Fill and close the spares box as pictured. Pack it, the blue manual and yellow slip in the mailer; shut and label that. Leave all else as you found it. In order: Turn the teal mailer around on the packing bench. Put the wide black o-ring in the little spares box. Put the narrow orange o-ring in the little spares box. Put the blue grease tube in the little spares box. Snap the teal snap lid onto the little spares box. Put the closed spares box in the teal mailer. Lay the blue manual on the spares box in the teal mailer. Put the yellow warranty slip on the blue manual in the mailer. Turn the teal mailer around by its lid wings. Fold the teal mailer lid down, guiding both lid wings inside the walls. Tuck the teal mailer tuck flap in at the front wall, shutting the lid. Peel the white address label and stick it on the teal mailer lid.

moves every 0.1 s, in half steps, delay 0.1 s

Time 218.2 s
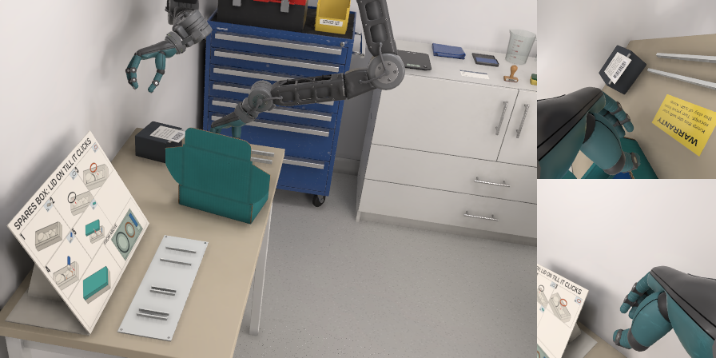C532 R429675636487584447405474483026t515527625i521567625m504567625r487568621e441657755 L484732658495596474591494458031t514476625i524430625m506430625r490460566e593654650

L472518550508472478500
L474520547508474476500
L475518541510476476500
L474518537509476474500
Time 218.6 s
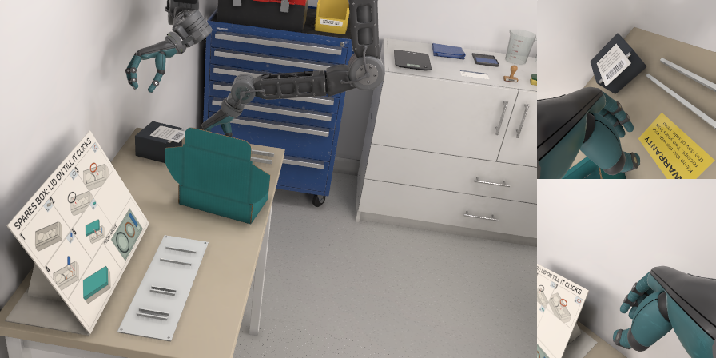C532 R429675636487584447405474483026t515527625i521567625m504567625r487568621e441657755 L479736669517597482595479477031t514476625i524430625m506430625r490460566e582660664

L476518533509476474500
L475518531508478476500
L485510519505486485500
hold
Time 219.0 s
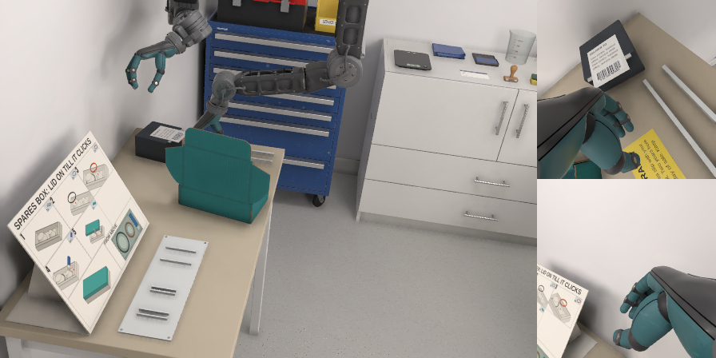C532 R429675636487584447405474483026t515527625i521567625m504567625r487568621e441657755 L475740676536593492593463491031t514476625i524430625m506430625r490460566e568662673

hold
hold
L497516496
L497532492
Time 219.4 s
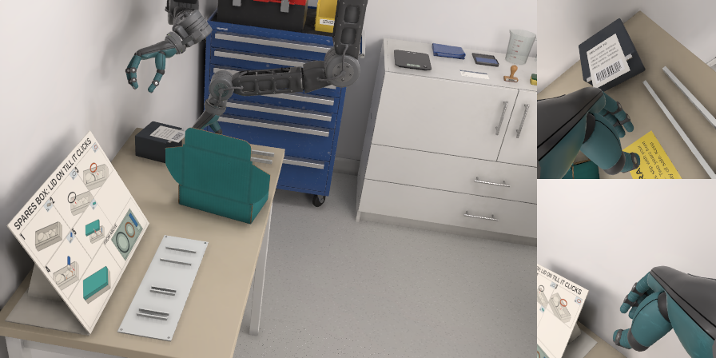C532 R429675636487584447405474483026t515527625i521567625m504567625r487568621e441657755 L475740676537593493592463491031t514476625i524430625m506430625r490460566e566662673

L494536491
L495534493
L499532494
L506528497
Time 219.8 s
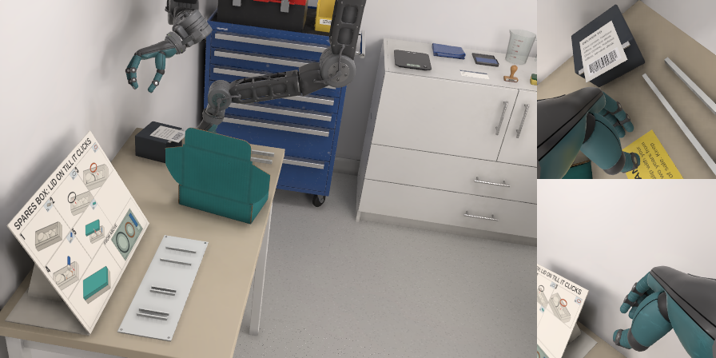C532 R429675636487584447405474483026t515527625i521567625m504567625r487568621e441657755 L474748674537593493592463491031t514476625i524430625m506430625r490460566e563663673

L512520500
L518512499
L530510499
L540508497i500497501
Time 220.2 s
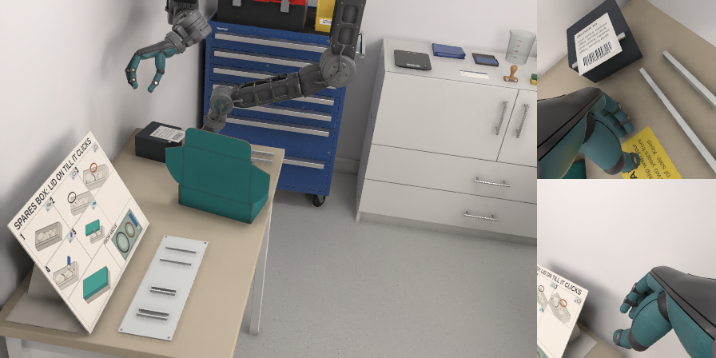C532 R429674636487584447405474483026t515527625i521567625m504567625r487568621e441657755 L476751674536593493593464491030t514476625i523432624m506430625r490460566e563663672

L546508496
L548508495i501496502
L548508497i501495502m500499501
L546508498
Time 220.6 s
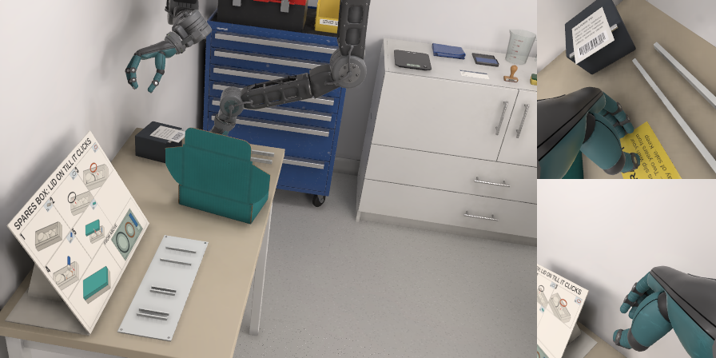C532 R429675636487584447405474483026t515527625i521567625m504567625r487568621e441657755 L483751673535593493593464491030t514476625i523433625m506430625r490460566e570662672

L534508498499500496500i501494501
Li501494501
L512510500
hold
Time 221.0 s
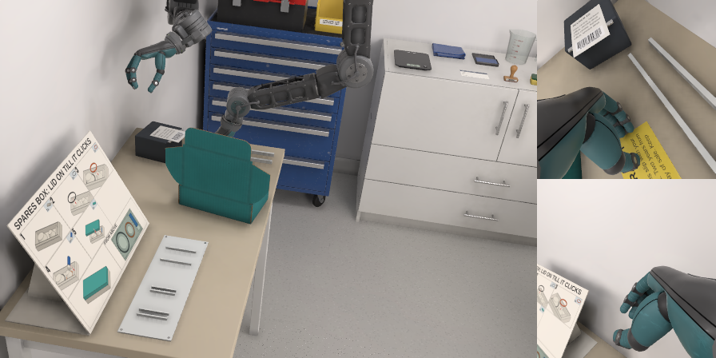C532 R429675636487584447405474483026t515527625i521567625m504567625r487568621e441657755 L487751673535593493593464491031t514476625i524431625m506430626r490460566e575662672

L516510501i501494501
L534508498m500501499
L554508496499502496500
L566506496
L562506495499502496500
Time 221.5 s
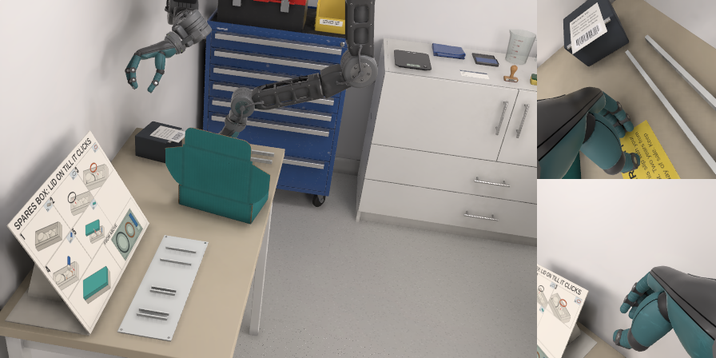C532 R429675636487584447405474483026t515527625i521567625m504567625r487568621e441657755 L492751672535593493593464491031t514476625i524429625m506431625r490460566e580661671

L540506497499502496500
L518506499
Li500498501
hold
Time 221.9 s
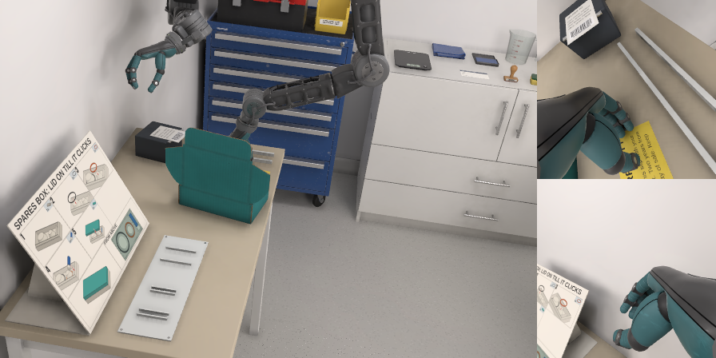C532 R429674636487584447405474483026t515527625i521567625m504567625r487568621e441657755 L499750672536593493593464490032t514476625i524428625m506431625r490460566e586659670

hold
L501506496499506496500i500498501
L493508493499512496500i500499501
L485508486500518498500
L489506482500522498500
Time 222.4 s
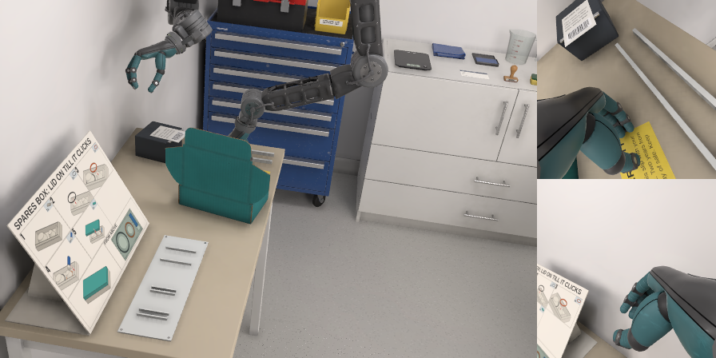C532 R429675636487584447405474483026t515527625i521567625m504567625r487568621e441657755 L498751671536593491592463486030t514476625i524432626m506431625r490460566e584660669

L507504482500518500500i501493501
L528504489500510500500i501492501
L550506493
L562506497499502496500i500495501
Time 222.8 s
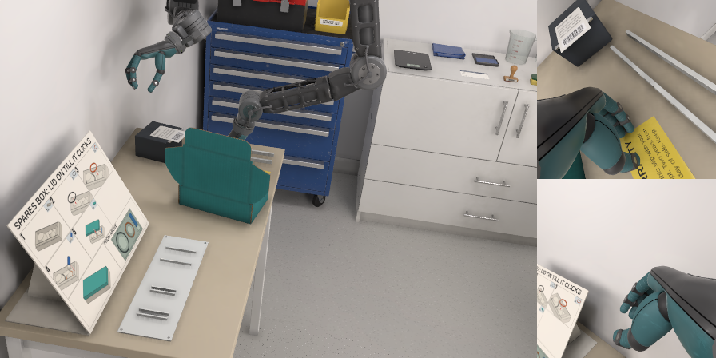C532 R429674636487584447405474483026t515527625i521567625m504567625r487568621e441657755 L498751668534593487590464475031t514476625i524431626m506431625r490460566e584659664

L569506500i501495501
L565508498i501496500
L543508500
L522508500
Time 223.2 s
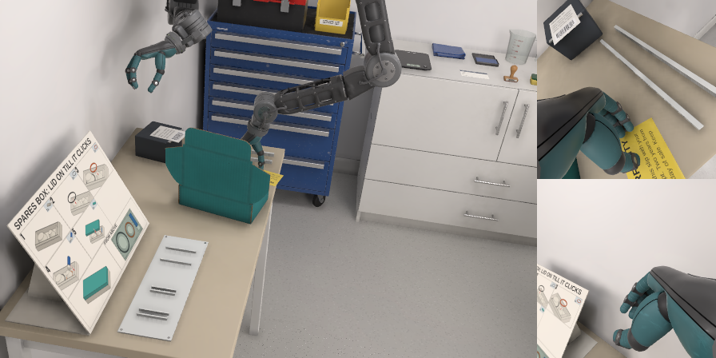C532 R429674636487584447405474483026t515527625i521567625m504567625r487568621e441657755 L510750668534593487590464474032t514476625i524429626m506431625r490460566e594656663

L508506501
Li500497501
L506506501498502498500
L499508504498508498500i500498501
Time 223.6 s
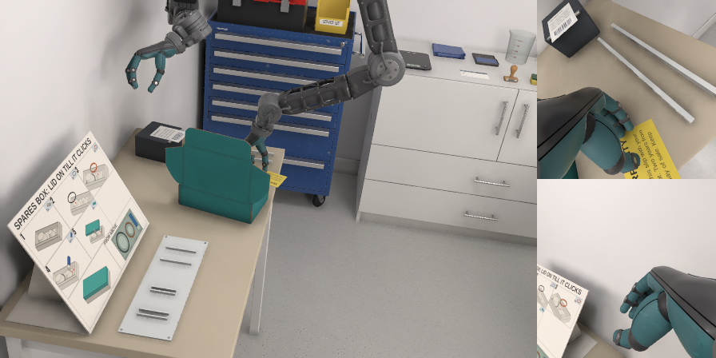C532 R429674636487584447405474483026t515527625i521567625m504567625r487568621e441657755 L511751668534593487589463474032t514476625i524429625m506431625r490460566e595655663

L495508507500514498500
L505506503500518498500i501497501
L516504499500516498500i502494501
L518504499500510498500
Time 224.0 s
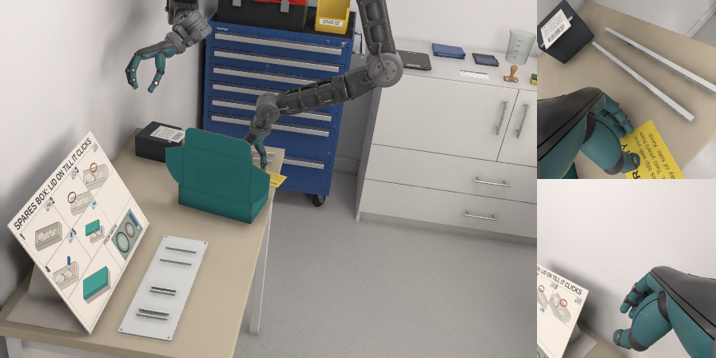C532 R429674636487584447405474483026t515527625i521567625m504567625r487568621e441657755 L510751668533593483587463467030t514476625i523432625m506431625r490460566e594656662

hold
Li501496501
hold
hold
L509506502500504498500
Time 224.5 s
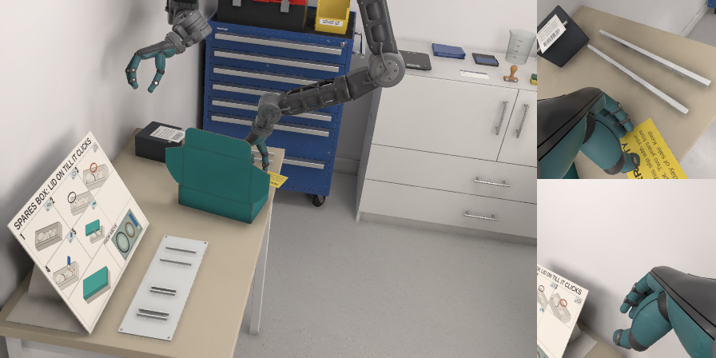C532 R429674636487584447405474483026t515527625i521567625m504567625r487568621e441657755 L512751668532593482586463463031t514476625i524430625m506431625r490460566e595655660

L509506504500506498500
L509506504
hold
hold
L507494503i501495501
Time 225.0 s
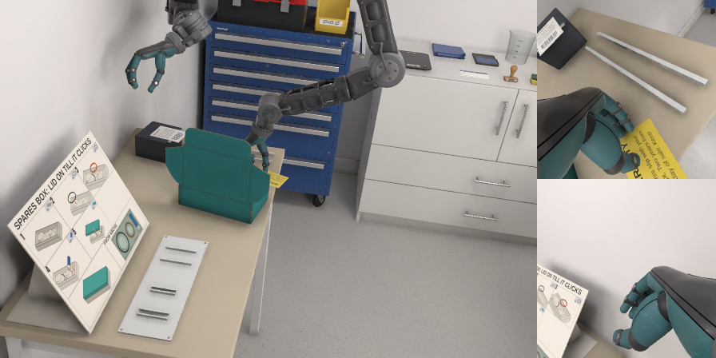C532 R429674636487584447405474483026t515527625i521567625m504567625r487568621e441657755 L512751668531593481585464461031t514476625i524431625m506431625r490460566e595655660

L505482503
L498474502i500498501
L498472500502500502500i499503500
L512482498508502513500i499504499
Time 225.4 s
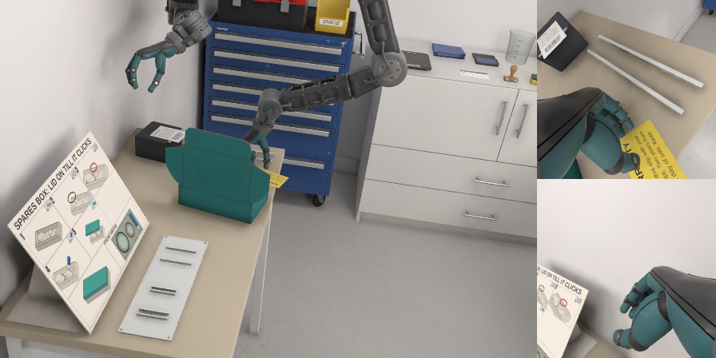C532 R429674636487584447405474483026t515527625i521567625m504567625r487568621e441658755 L512747668532593481584463461033t514476625i525426627m506431625r490460566e597654660

L527494493513502524500
R502500500 L533498492516500530500
L531498492516500532500
L529498491516502534500
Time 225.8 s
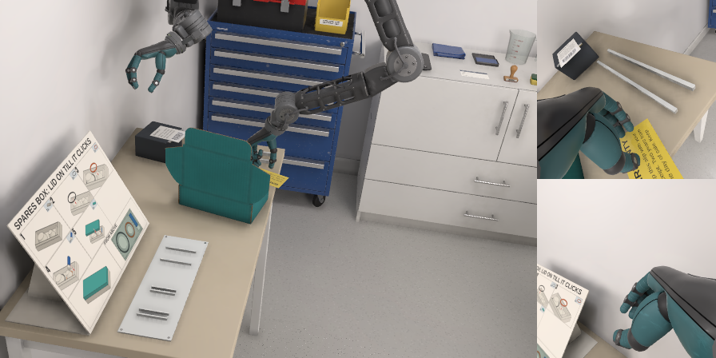C532 R429674636487584447405474483026t515527625i521567625m504567625r487568621e441657755 L517745668515598490589482458031t514476625i524430625m506431625r490460566e605649655

L531500490516500532500
L523500492513500524500
L517500495509500517500
L505498503509502517500e483478432
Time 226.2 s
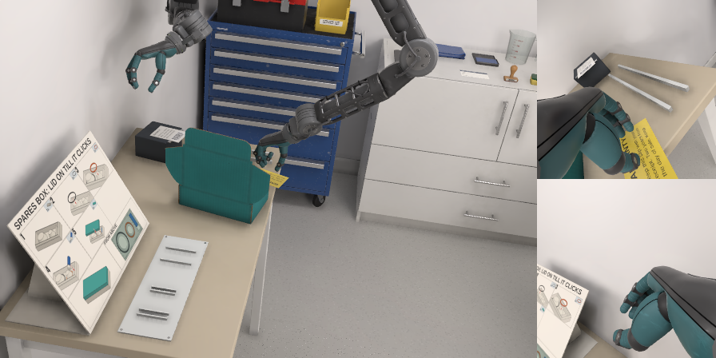C532 R430674636487584447405474483026t515527625i521567625m504567625r487568621e441657755 L522745666495600500590505457031t514476625i524430625m506431625r490460566e612640645

L505498503509502517500
L508500497506498513500
L503500506508498511500e432476409
L503500508508500511500e411476404
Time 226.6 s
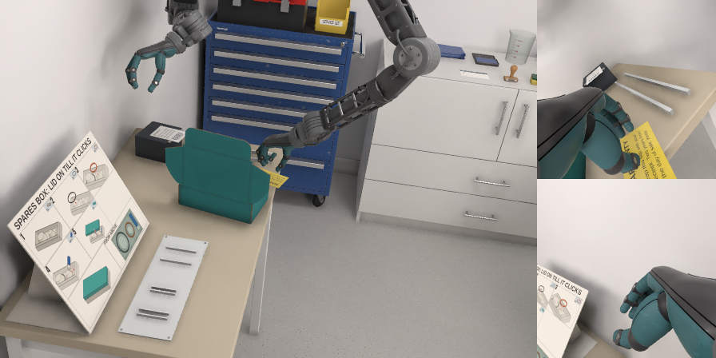C532 R430674636487584447405474483026t515527625i521567625m504567625r487568621e441658755 L523744667484599505589517458031t514476625i524430625m506431625r490460566e607635629

L519502482503502508500e413468412
L531506478501502506500e446476447
L522504488503500508500
L513500502506500509500
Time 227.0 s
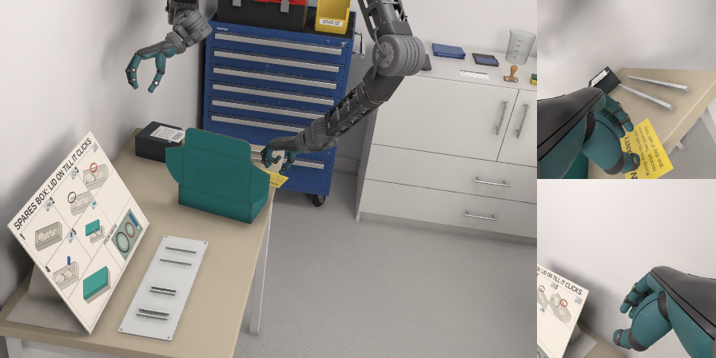C532 R430674636487584447405474483026t515527625i521567625m504567625r487568621e441657755 L526745664477597508588524458031t514476625i524430625m506431625r490460566e591630612

L516500497509502517500e489502498
L525502493513502526500e493510505
L531502494518502529500e497518515
L532502496518502531500e502524522
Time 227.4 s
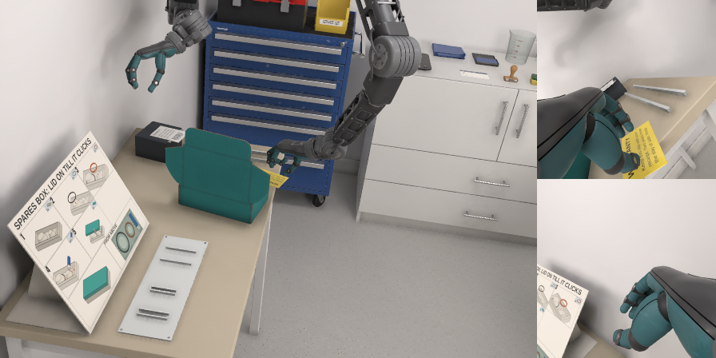C532 R429674636487584447405474483026t515527625i521567625m504567625r487568621e441657755 L529745664463592516583540460031t514476625i524430625m506431625r490460566e589630612

L529502493516500532500e503532530
L529502493516500532500e505538538
L529502493516500532500e502542546
L529504493516500532500e498546553
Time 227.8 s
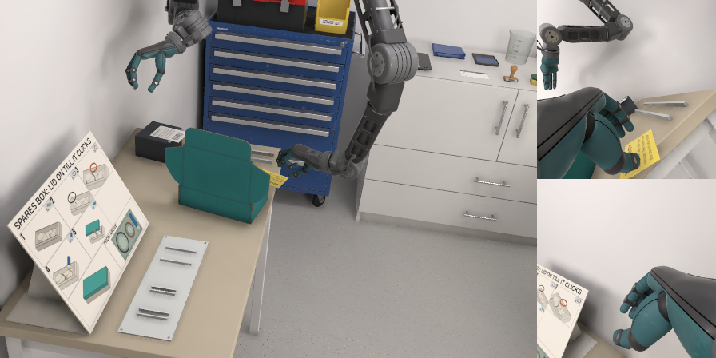C532 R429674636487584447405474483026t515527625i521567625m504567625r487568621e441657755 L535744662443578527570563466031t514476625i524430625m506431625r490460566e589637618

L520502496512500520500e495534540
Le499514516
L500500498500500502500
hold
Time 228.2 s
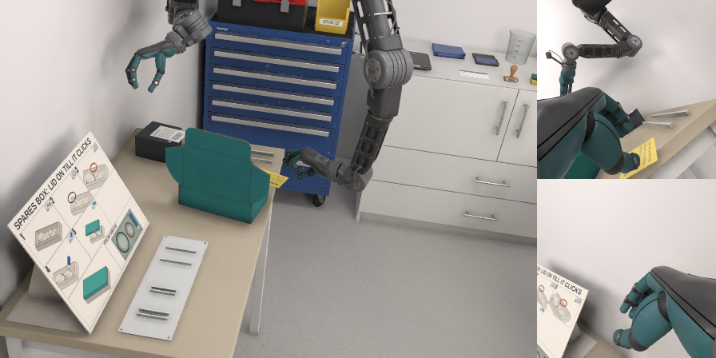C532 R429674636487584447405474483026t515527625i521567625m504567625r487568621e441657755 L538744662434568532562573471031t514476625i524430625m506431625r490460566e589643626

hold
L498512500
L496526501e495522527
L494532503e495528538
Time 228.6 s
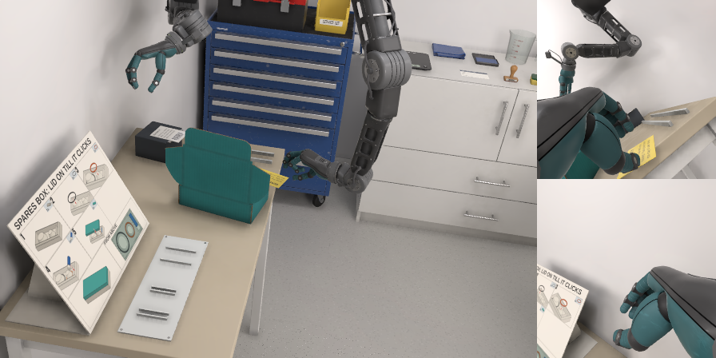C532 R430674636487584447405474483026t515527625i521567625m504567625r487568621e441657755 L538746662434568532561573471031t514476625i524430625m506431625r490460566e588644627

L498532502e491528540
L498530500e481528540
L496528503t501499500i500501500e473526540
L491520504t501494499i500503500m500501500r500500499
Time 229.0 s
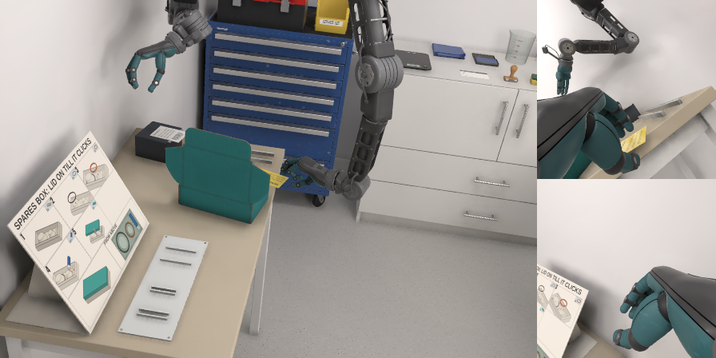C532 R429674636487584447405474483026t515527625i521567625m504567625r487568621e441657755 L537753662434568532561574471031t514476625i524430625m506431625r490460566e586650635

L487510506t500497500m500502501r500499500
L485504507t500495499m500502500r500500499
L485502507500500502500t500499500i500502500m500503500r500500501
L483502507t500496499i500503499m500502499r500500499
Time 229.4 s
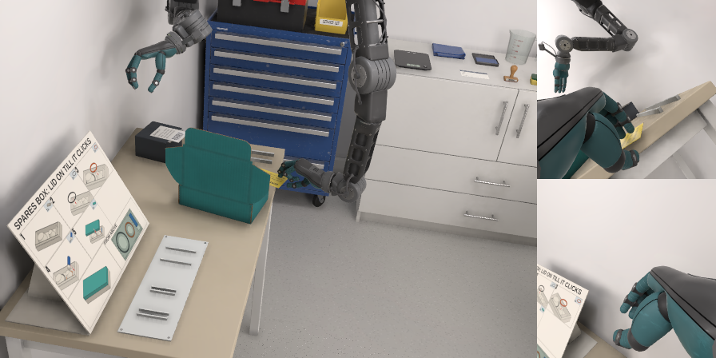C532 R430674636487584447405474483026t515527625i521567625m504567625r487568621e441657755 L535755663434568532561574471024t515472624i524433625m506433625r490460566e582653639

L483502509t500499500i500503500m500503500r500500501
L483502507t500497500i500502500r500500499
L485502505500500502500i500503501m500503501r500500501
L491500504i500505500m500504500
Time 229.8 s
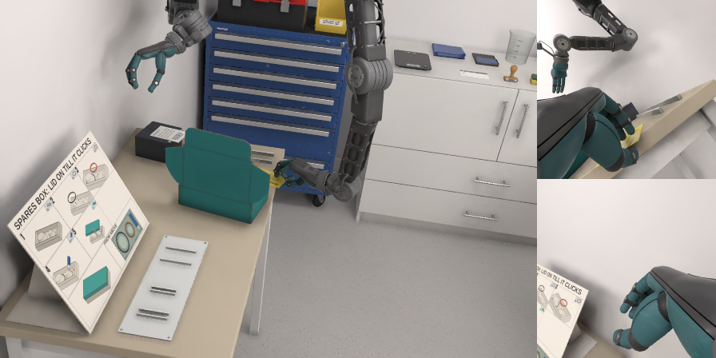C532 R430674636487584447405474483026t515527625i521567625m504567625r487568621e441657755 L531756665433567532560574471018t515469624i524436625m506436625r490460566e580654640

L498498502t500498501i500505500m500505500
L500496500t500497501i500506500m500505500
L500496498t500497500i500505500m500505500
L500496500t500495500i500506500m500505500
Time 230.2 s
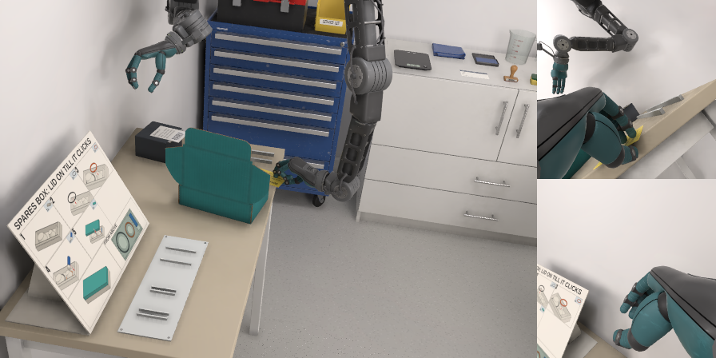C532 R429674636487584447405474483026t515527625i521567625m504567625r487568621e441657755 L530755665433566532560575471010t515467625i524442626m506441625r490460567e580654641

L502496500t500494500i500507500m500505500
L502496500t499500500i500501500m500505500
L500496500t500497499i499504498m500501499r500500499
L500496502t501490496i498507496m500503497r500500497
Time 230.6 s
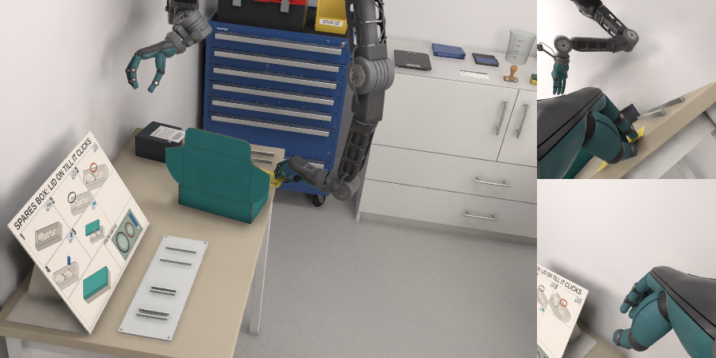C532 R429674636487584447405474483026t515527625i521567625m504567625r487568621e441657755 L530754665433566532560575471003t515464625i524447627m506447626r490460567e581653639

L500494500t502482493i498507496m499505496
L498490500t502483494i498507496m499506497r500500497
L496484501t501486495i498508497r500500497
L496480503i498508497r500500497
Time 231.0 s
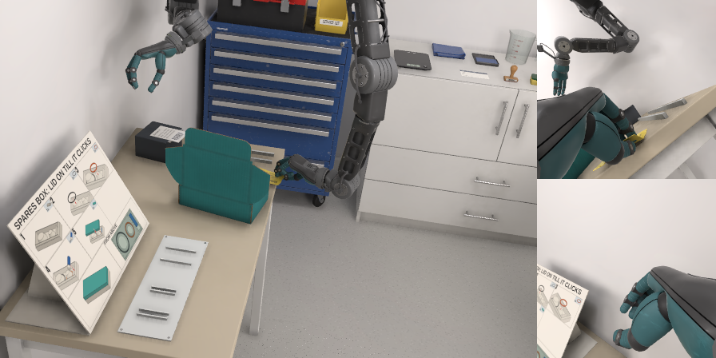C532 R429674636487584447405474483026t515527625i521567625m504567625r487568621e441657755 L530752666433566532560575471000t515459623i523448625m506448624r490460563e583652637

L494478503t501488496m500507497r500500497
L492478503t501494498i499506498m500504498r500500497
L492478503
L491478504i499505498r500499497
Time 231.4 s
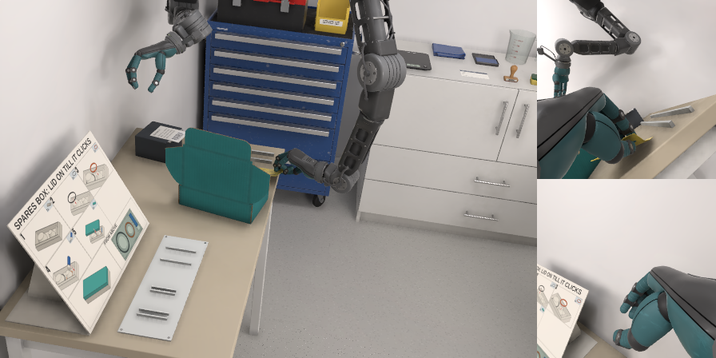C532 R429674636487584447405474483026t515527625i521567625m504567625r487568621e441657755 L529748666433567532560575471000t515459623i524449625m506448624r490459559e587648632

L489478504t500492497i498505498m500504498e508484478
L487478506e507486480
L487480506r500499499e507486484
L487478506
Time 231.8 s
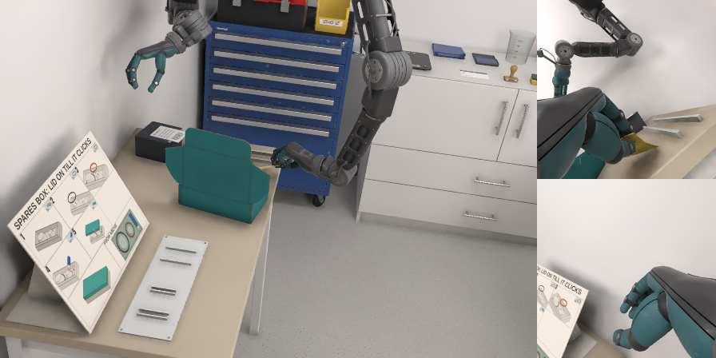C532 R429674636487584447405474483026t515527625i521567625m504567625r487568621e441657755 L526743667433567532560575471000t515459623i523449625m506448624r490458557e589645628

L489474504
L492464503
L496460503
L500472500
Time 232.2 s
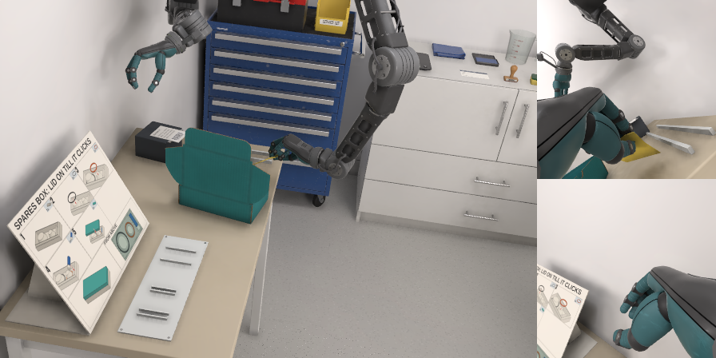C532 R429674636487584447405474483026t515527625i521567625m504567625r487568621e441657755 L524736668433567532560575471000t515459623i523449625m506448624r490458556e592641624

L500490500
hold
hold
hold
L473474474494494501500
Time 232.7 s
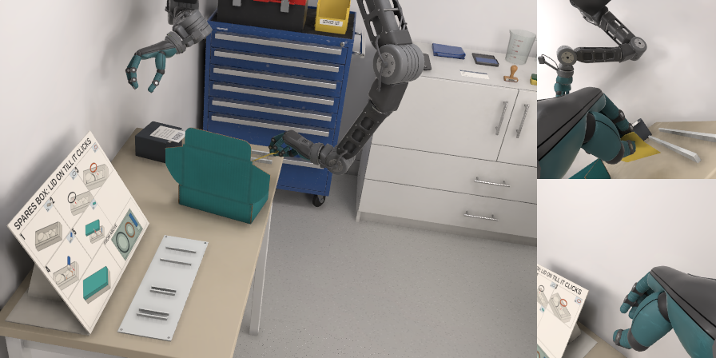C532 R429674636487584447405474483026t515527625i521567625m504567625r487568621e441657755 L524734668433566532560575471000t515459623i523449625m506448624r490458556e594638623

L448448447488488500500
L436440428486486501500e519456468
L438448426488486502500t499493498m500505498r500499500e509464472
L435456422490488502500e502472475
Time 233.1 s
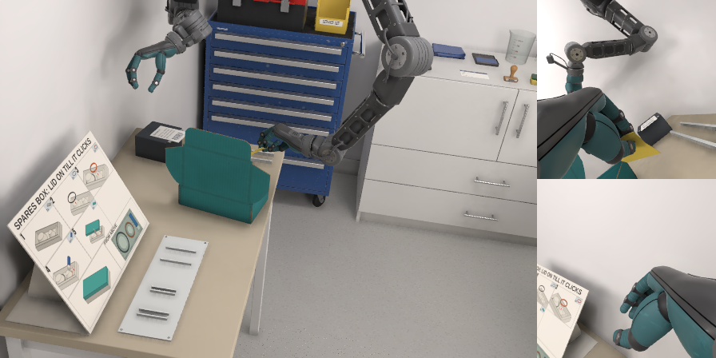C532 R430674636487584447405474483026t515527625i521567625m504567625r487568621e441657755 L513724657430568522562573470000t515459623i523449625m506448624r490458556e598632618

L434462418492490501500e494478477
L434472415494494499500i500504498e479482473
L435484412497496494500e466486470
L438502408498498490500e454490470
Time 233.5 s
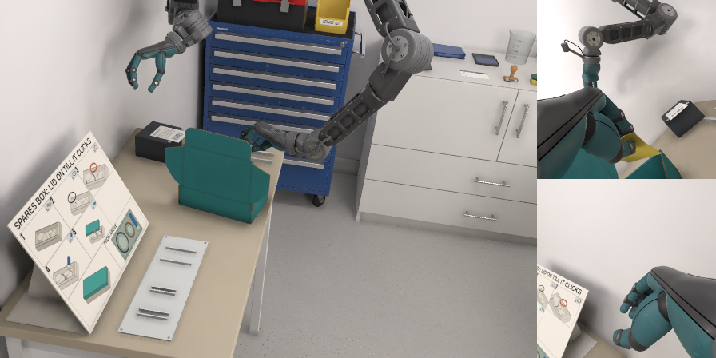C532 R429674636487584447405474483026t515527625i521567625m504567625r487568621e441657755 L499717639430570513564571470000t515460624i523450625m506449624r490457556e596627613

L445514412496500491500e444496474
L466512445497502494500e460498483
Lt500490497i498504499m499506497
Lt499492497i499503499
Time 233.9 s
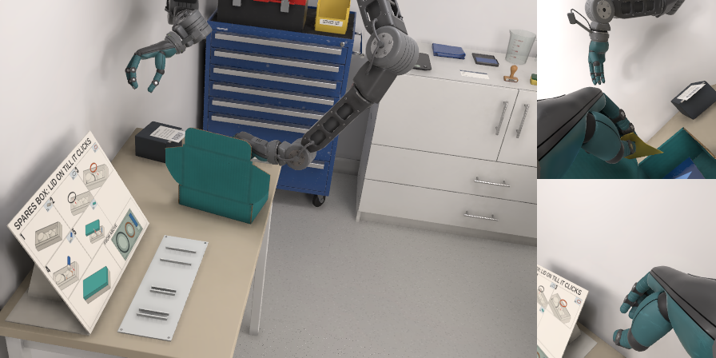C532 R429674636487584447405474483026t515527625i521567625m504567625r487568621e441657755 L490719624434574513568567468000t515459624i524450625m506449624r490457556e586625607

Li499504499
L498504500500498500500i499505498
L497528515500492500500
L493552528500486500500
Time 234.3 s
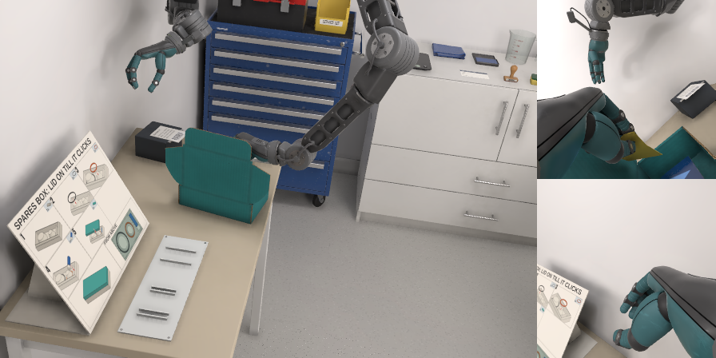C532 R429674636487584447405474483026t515527625i521567625m504567625r487568621e441657755 L490720624433574512568566469000t515459623i524450625m506449624r490457556e586626607

L495558527500486500500t500491497
L499550516500490502500
L509542502501496506500t500492497i499504499
L518540497502500512500
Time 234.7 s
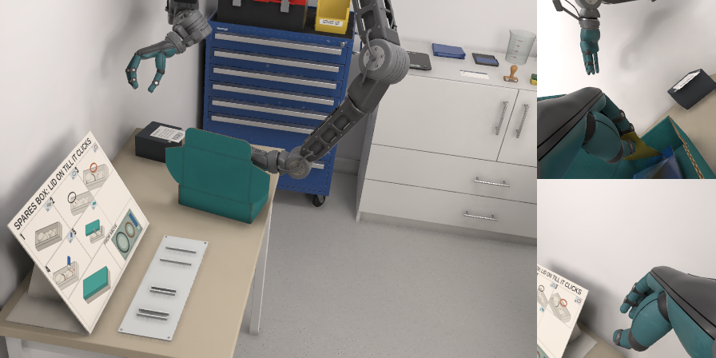C532 R429674636487584447405474483026t515527625i521567625m504567625r487568621e441657755 L489731629432573507570568476000t515459623i524450625m506449624r490457556e583635614

L524540496503502518500
L524538498503504518500t500494498i499503499m500504498
L514524499502502510500t500498499i500501499m500501499
Lt500501500i500499500m500498500
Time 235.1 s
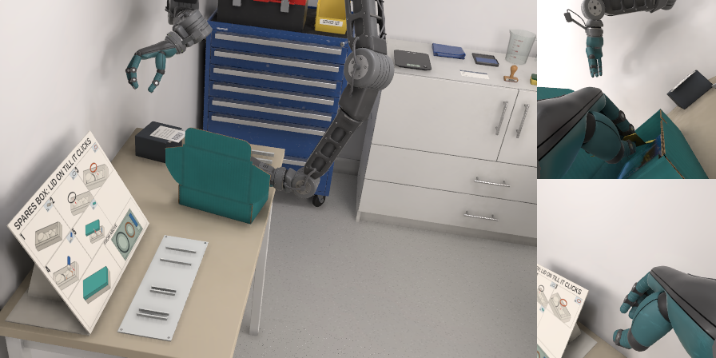C532 R429674636487584447405474483026t515527625i521567625m504567625r487568621e441657755 L494739628424564510561576476000t515460624i524449625m506450624r490457556e576644621

L502502498t500502500i500497500m500497500
L500502498500500500500
L500500500
Lt500503500i500497500m500497501
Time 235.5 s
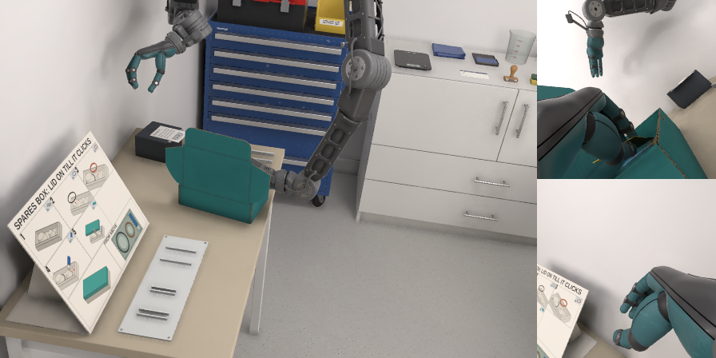C532 R429674636487584447405474483026t515527625i521567625m504567625r487568621e441657755 L494739628424564510560576476001t515462624i524447625m506447624r490457556e575645623

L500500500
Lt500502500
Lt500499500i500496500m500498500r500501503
L502502500500500498500t500501500i500496500m500496500r500501505
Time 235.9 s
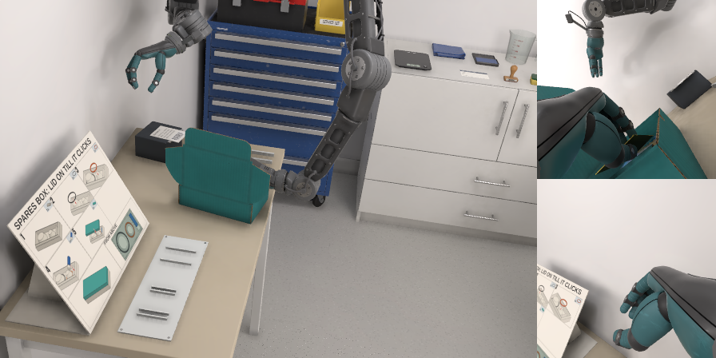C532 R429674636487584447405474483026t515527625i521567625m504567625r487568621e441657755 L494739628424564510560576476006t515465624i524444625m506444624r490457556e575645623

L504502499498498488500r500501505
L508502499496496478500t500503500i500497500m500496501r500501505
L513504496493496475500r500501504
L511504496493498473500t500502501m500498501r500501504e526468473
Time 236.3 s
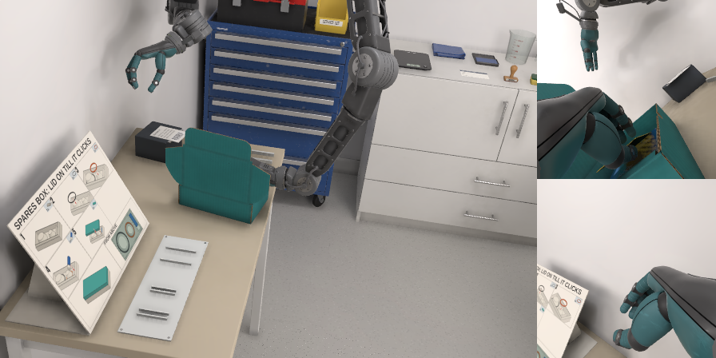C532 R429674636487584447405474483026t515527625i521567625m504567625r487568621e441657755 L495740627431572507569569476012t515466624i524440625m506440625r490459563e579643620

L510504498493498473500e524468473
L509504496493496473500t500502500i500499500m500498500e523472480
L512504500495496472500t500501500
L510498498495498474500
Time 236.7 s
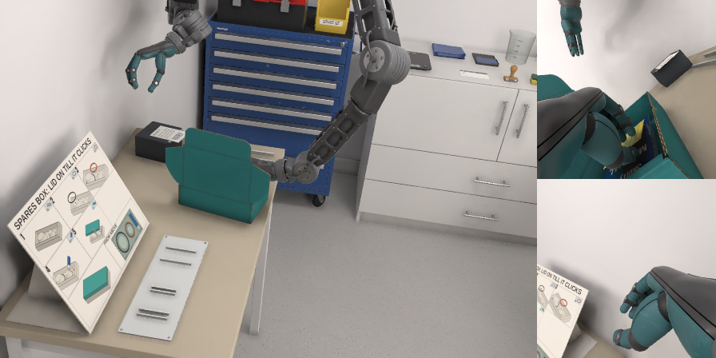C532 R430674636487584447405474483026t515527625i521567625m504567625r487568621e441657755 L498742627447585501582552475015t515469624i524438625m506438625r490459566e584636615

L504478497497498484500
L498454500
L494444503500500500500
L492446501
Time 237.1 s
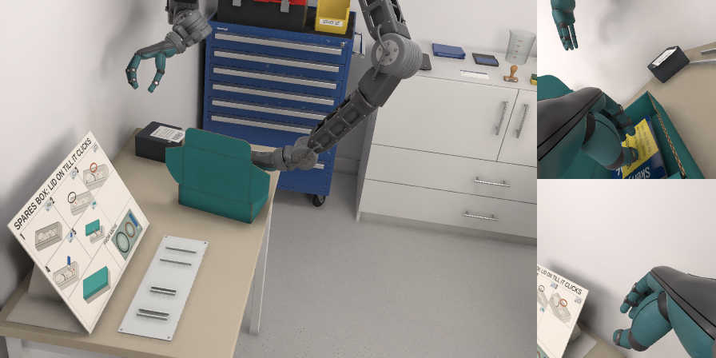C532 R429674636487584447405474483026t515527625i521567625m504567625r487568621e441657755 L499736627455589499587543475016t515469625i524438625m506437625r490459566e590631613

L494466501
hold
hold
hold
R516526519500494500500 L497460492488500500500
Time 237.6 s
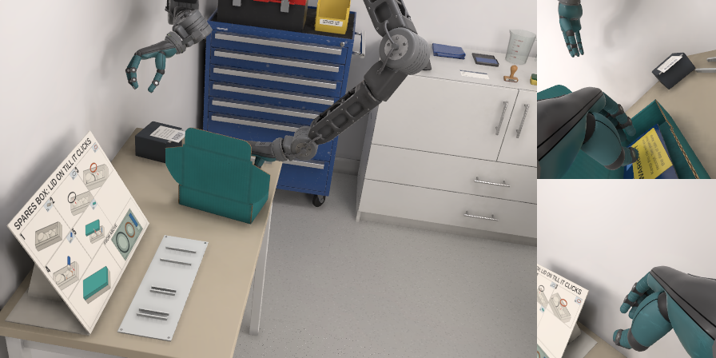C532 R429674636487584447405474483026t515527625i521567625m504567625r487568621e441657755 L498730627455589499586543475016t515469625i524438625m506437625r490459566e594627612

R532552541500490502500 L491418483475500498500
R542566551500488502500 L492402481473500497500
R540564550500488502500e485474550 L491402481475502498500
R537562548500488500500 L488402480475504498500
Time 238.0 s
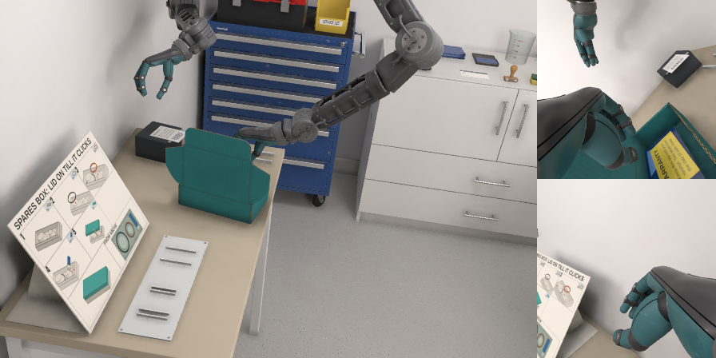C532 R435683643489584446406473477026t515527625i521567625m504567625r487568621e440654763 L497716624456589487587538469016t515469625i524438625m506437625r490459566e605622615

R535558545500488500500 L490404479475504498500
R523538528502492500500 L492404477475504498500
L491404471477504498500
R500500500 L487406462479506498500e515472495
